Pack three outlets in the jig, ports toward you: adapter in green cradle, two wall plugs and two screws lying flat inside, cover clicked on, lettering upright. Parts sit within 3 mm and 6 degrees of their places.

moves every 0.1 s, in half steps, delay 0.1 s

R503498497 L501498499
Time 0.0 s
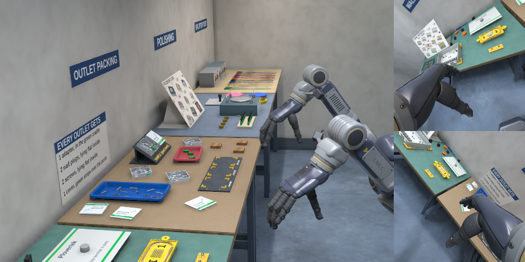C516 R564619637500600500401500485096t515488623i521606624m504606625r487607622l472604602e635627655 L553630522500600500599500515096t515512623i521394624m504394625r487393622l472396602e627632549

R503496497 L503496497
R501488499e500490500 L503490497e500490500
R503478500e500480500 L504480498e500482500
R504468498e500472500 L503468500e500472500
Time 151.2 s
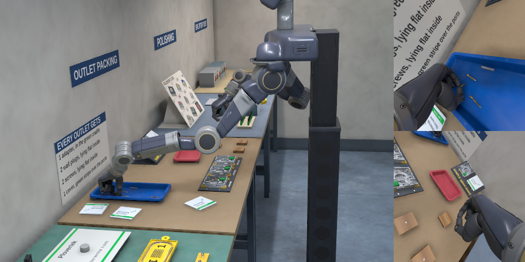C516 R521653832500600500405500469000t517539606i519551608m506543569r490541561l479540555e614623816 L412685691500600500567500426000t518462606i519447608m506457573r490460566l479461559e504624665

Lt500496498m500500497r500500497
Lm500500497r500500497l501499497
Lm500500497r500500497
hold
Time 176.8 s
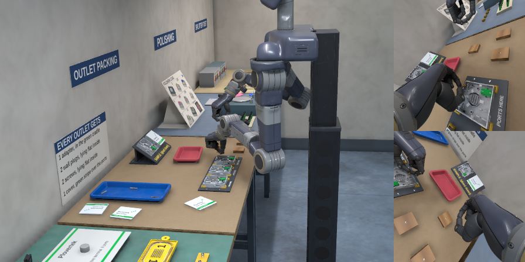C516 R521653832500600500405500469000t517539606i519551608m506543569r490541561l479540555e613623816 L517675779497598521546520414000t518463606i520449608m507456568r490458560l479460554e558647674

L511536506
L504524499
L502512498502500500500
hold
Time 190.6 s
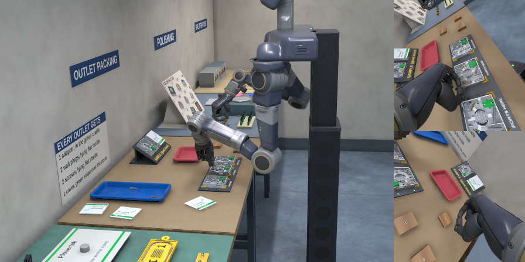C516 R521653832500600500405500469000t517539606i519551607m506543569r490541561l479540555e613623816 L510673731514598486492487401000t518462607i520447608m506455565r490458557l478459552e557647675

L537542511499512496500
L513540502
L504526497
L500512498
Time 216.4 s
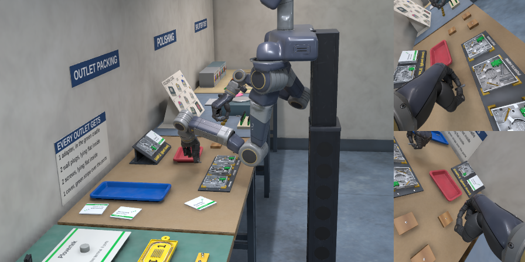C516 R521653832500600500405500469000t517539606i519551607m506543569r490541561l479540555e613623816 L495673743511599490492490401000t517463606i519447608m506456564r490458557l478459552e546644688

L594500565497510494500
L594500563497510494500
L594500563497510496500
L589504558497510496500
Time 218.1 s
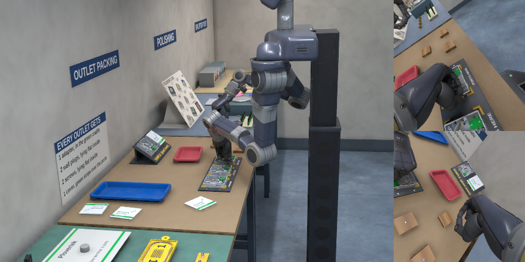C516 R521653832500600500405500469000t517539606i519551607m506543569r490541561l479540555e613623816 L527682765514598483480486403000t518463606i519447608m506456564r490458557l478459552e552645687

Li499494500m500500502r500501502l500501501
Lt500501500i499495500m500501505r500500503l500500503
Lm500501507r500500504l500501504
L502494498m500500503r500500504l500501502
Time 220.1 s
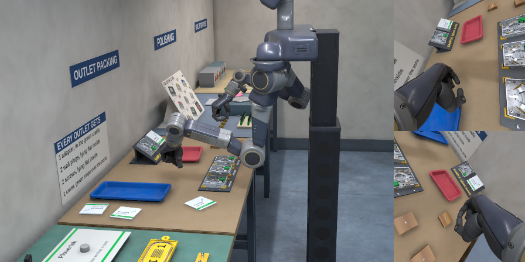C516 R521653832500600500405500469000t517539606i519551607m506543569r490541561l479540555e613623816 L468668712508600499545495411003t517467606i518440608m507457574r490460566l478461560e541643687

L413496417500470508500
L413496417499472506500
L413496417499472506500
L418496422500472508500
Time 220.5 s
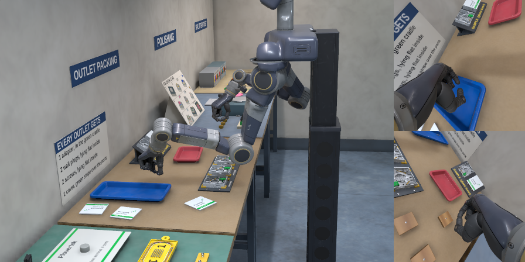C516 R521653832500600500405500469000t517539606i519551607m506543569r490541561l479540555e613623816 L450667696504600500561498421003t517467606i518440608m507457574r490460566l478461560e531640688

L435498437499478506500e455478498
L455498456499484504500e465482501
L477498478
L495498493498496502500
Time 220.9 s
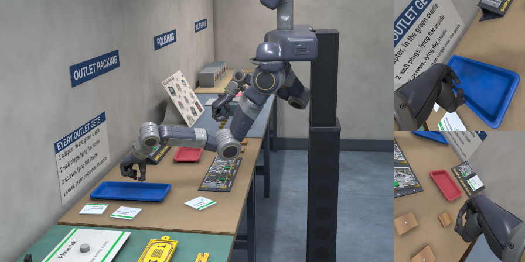C516 R521653832500600500405500469000t517539606i519551607m506543569r490541561l479540555e614623816 L434667682501600501574500433003t517467606i518440608m507457574r490460566l478461560e520635687

hold
hold
L478498500500490500500
L451498499500476500500
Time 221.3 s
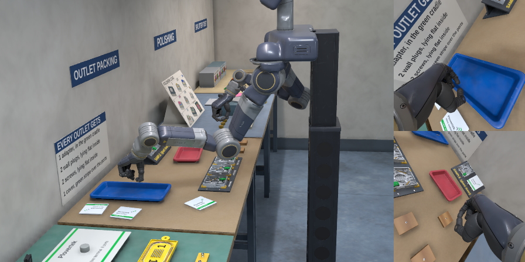C516 R521653832500600500405500469000t517539606i519551607m506543569r490541561l479540555e614623816 L434667681500600500575500434003t517467606i518440608m507457574r490460566l478461560e520635687

L427498500500464500500
L415498502500458500500
L411498503500456502500
L417498502500458502500
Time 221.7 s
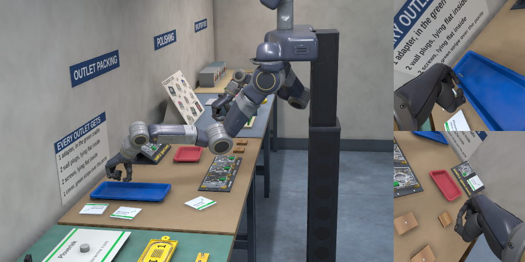C516 R521653832500600500405500469000t517539606i519551607m506543569r490541561l479540555e613623816 L419667682501600500589499454003t517467606i518440608m507457574r490460566l478461560e513629688

L433496501500466502500
L453496499498476502500
L477498498498488502500
L496498499500496502500
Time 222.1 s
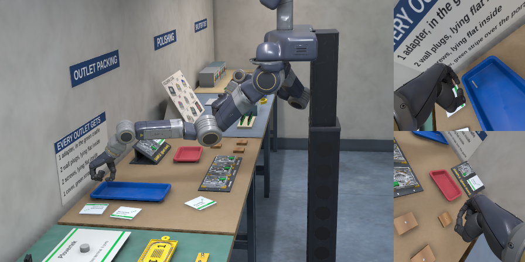C516 R521653832500600500405500469000t517539606i519551607m506543569r490541561l479540555e614623816 L404667682500600500597500478003t517467606i518440608m507457574r490460566l478461560e504621688

hold
hold
hold
R502498500 L500498498
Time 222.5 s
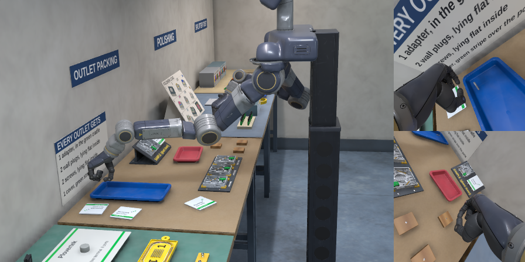C516 R521653832500600500405500469000t517539606i519551607m506543569r490541561l479540555e614623816 L403667682500600500598500479003t517467606i518440608m507457574r490460566l478461560e504621689

R502496500e498502513 Le495506505
Re499510518 Le495516507
Re498518519 Le495524507
Re496518519 Le493524505
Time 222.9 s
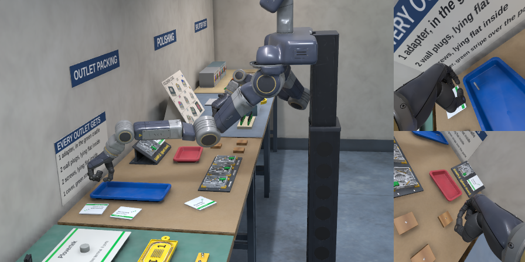C516 R521653832500600500405500469000t517539606i519551607m506543569r490541561l479540555e614625818 L403667682500600500598500479003t517467606i518440608m507457574r490460566l478461560e503624690

Re496520519 Le493526503
R502498498e496518519 Le493524503
Re495516517 Le494522503
R502500498e494514513 Le494516501
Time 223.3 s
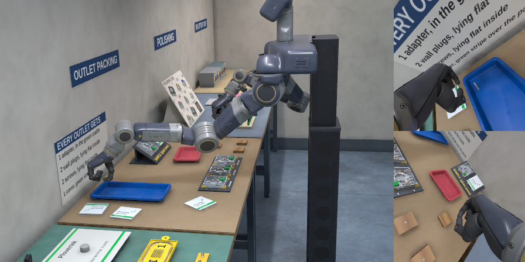C516 R521653832500600500405500469000t517539606i519551607m506543569r490541561l479540555e614629821 L403667682500600500598500479003t517467606i518440608m507457574r490460566l478461560e502629690

Ri500499499e496510509 L502500498
hold
hold
hold
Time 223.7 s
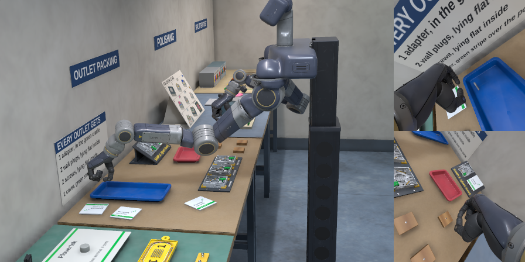C516 R521653832500600500405500469000t517539606i519551607m506543569r490541561l479540555e613631823 L403666682500600500598500479003t517467606i518440608m507457574r490460566l478461560e501631691

hold
L508502511499474494500t500503500i500496500
L513504526499448486500t499511501i498488500
L517504537501428482500t498519505i497481503
L518504541502414479500t497519511i497477514
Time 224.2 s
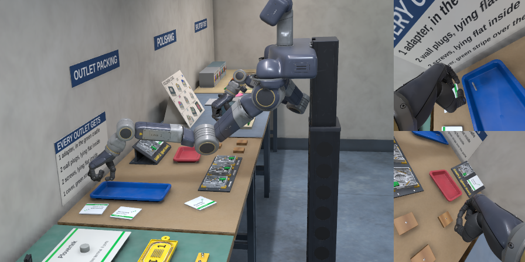C516 R521653832500600500405500469000t517539606i519551607m506543569r490541561l479540555e613631823 L404667685505600500600495498010t517471606i518435608m507457574r490460566l478461560e503631694

L518504541506410480500t499521516i499477517
L519504537509414482500t501518512i500486511
L518502529510428486500i500493503
L514500520508448490500t499506501i500498500
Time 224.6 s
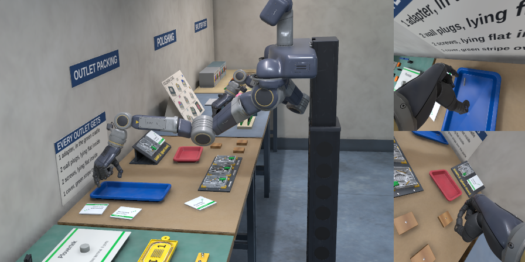C516 R521653832500600500405500469000t517539606i519551607m506543569r490541561l479540555e613631823 L409668695516598512579480558051t516497623i515405625m507457574r490460566l478461560e500624700

L508500509505472495500
hold
hold
L502522498
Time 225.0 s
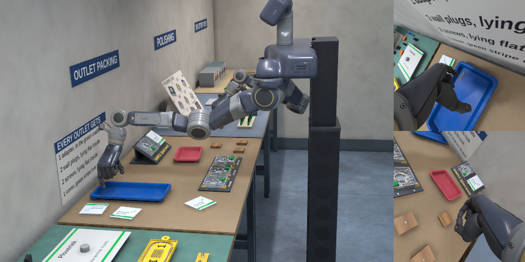C516 R521653832500600500405500469000t517539606i519551607m506543569r490541561l479540555e613631823 L410669698517597519561474575058t515503624i515404625m507457574r490460566l478461560e497619700

L502544500502502500500
Ri500498499 L504540499
L504524499
L504510501
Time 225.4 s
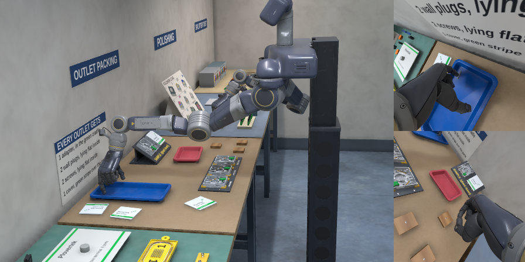C516 R521653832500600500405500469000t517539606i519551607m506543569r490541561l479540555e613631823 L410675698518596520562473574058t515503624i515404625m507457574r490460566l478461560e497620699

L509506506
L514506511500502500500
L517506515i501501501
L518506517
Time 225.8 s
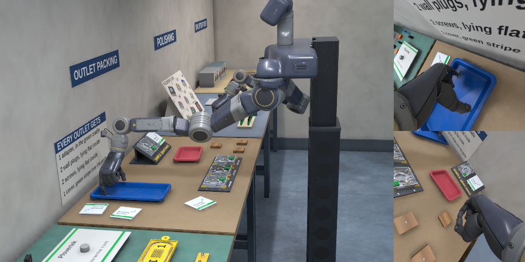C516 R521653832500600500405500469000t517539606i519551607m506543569r490541561l479540555e613631823 L411676699516597519563475574059t515503624i515402625m507457574r490460566l478461560e499622700

L519506517
L517504513
L514498510500500498500t500494500i500505500
L511486506493500505500t501491497i500512495
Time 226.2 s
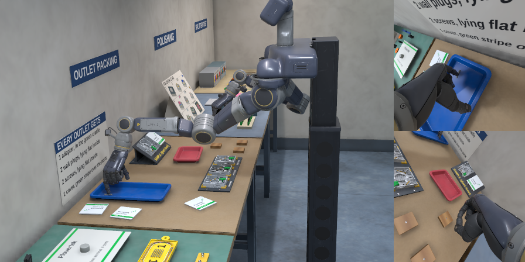C516 R521653832500600500405500469000t517539606i519551607m506543569r490541561l479540555e613631823 L414676703516597519563475574059t515503624i515402625m507457574r490460566l478461560e502624702

L507470505483500516500t501488491i500512492
L507468505476500521500t501487483i501513483
L507476503476500521500t501490486i501511487e530522517
L504490499484500513500t500489491i501510492
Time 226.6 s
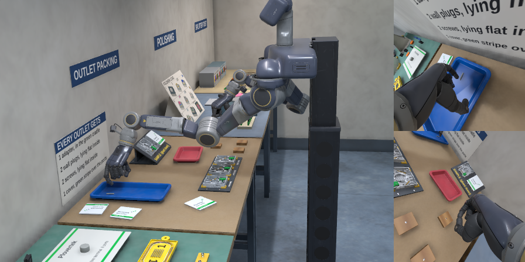C516 R521653832500600500405500469000t517539606i519551607m506543569r490541561l479540555e613631823 L416671704504600505565494576033t517487612i516421612m507457574r490460566l478461560e509630707

Lt501489497i501510498
L500498498t500495499i500506499
Li500504500
Li500502500
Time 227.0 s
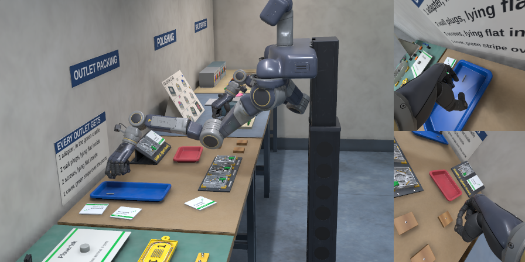C516 R521653832500600500405500469000t517539606i519551607m506543569r490541561l479540555e613631823 L415671704500600500565500576018t517477606i517431608m507457574r490460566l478461560e509631707

Lt500499500
Lt500498500
L499500494500512500500
L494502489500532500500i500498500
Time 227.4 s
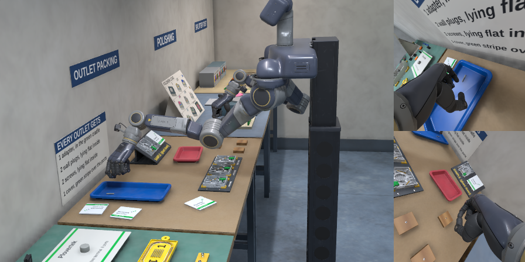C516 R521653832500600500405500469000t517539606i519551607m506543569r490541561l479540555e613631823 L415670704501600500565499576016t517476606i517433608m507457574r490460566l478461560e509631707

L491506485500554500500t500501500i499497500
L488506482500572502500
L486506480500580502500i500498500
L486506478500584500500
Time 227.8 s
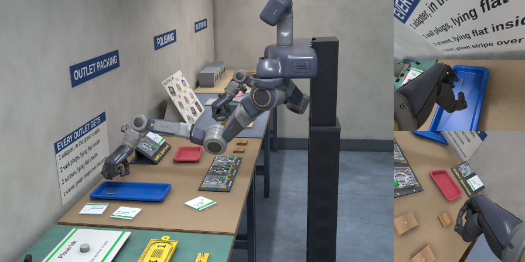C516 R521653832500600500405500469000t517539606i519551607m506543569r490541561l479540555e613631823 L413672702500600500588500547018t516476606i517430608m507457574r490460566l478461560e513637703

L486506478500584500500
L484504479502584502500
L484504479502584500500
L486504480500582500500
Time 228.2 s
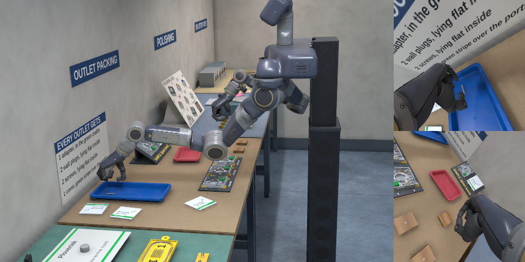C516 R521653832500600500405500469000t517539606i519551607m506543569r490541561l479540555e613631823 L409673698500600500599500485018t516476606i517429608m507457574r490460566l478461560e510639695

L488504482500572502500
L491502485502554502500
L496500491502534500500
L499500496500516500500
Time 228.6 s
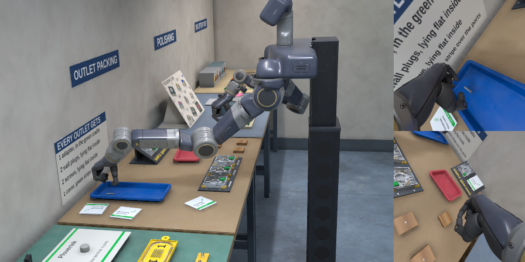C516 R521653832500600500405500469000t517539606i519551607m506543569r490541561l479540555e613631823 L406674694500600500578500438018t516476606i517429608m507457574r490460566l478461560e500632686

hold
hold
hold
L504520501
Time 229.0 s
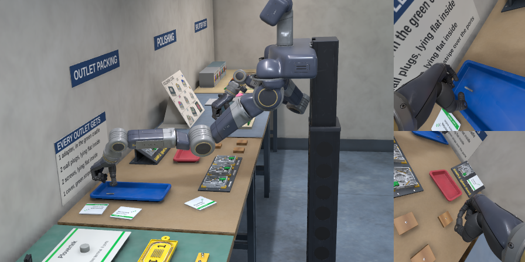C516 R521653832500600500405500469000t517539606i519551607m506543569r490541561l479540555e613631823 L406674694500600500574500432018t516476606i517429608m507457574r490460566l478461560e498630684

L507540503500502500500
L505546503
L502538500
L502528498
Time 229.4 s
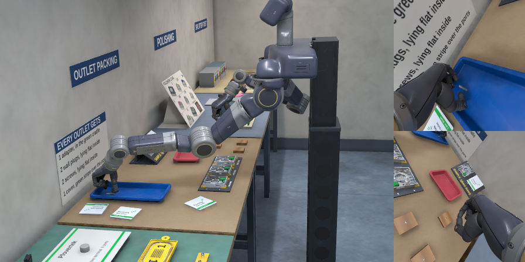C516 R521653832500600500405500469000t517539606i519551607m506543569r490541561l479540555e613631823 L406682695500600500573500432018t516476606i517429608m507457574r490460566l478461560e499631683

L502516498
L502508498
hold
hold
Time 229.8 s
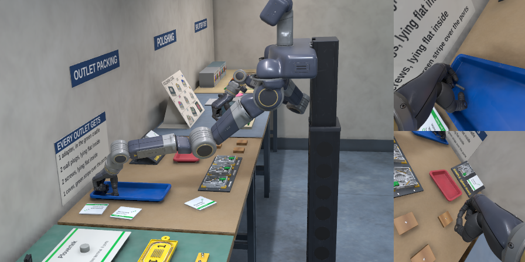C516 R521653832500600500405500469000t517539606i519551607m506543569r490541561l479540555e613631823 L406685695500600500573500432018t516476606i517429607m507457574r490460566l478461560e499631683

Lt501496500i500504501
Lt501495500
Li500505500
Li500505500
Lt500499500i500505500
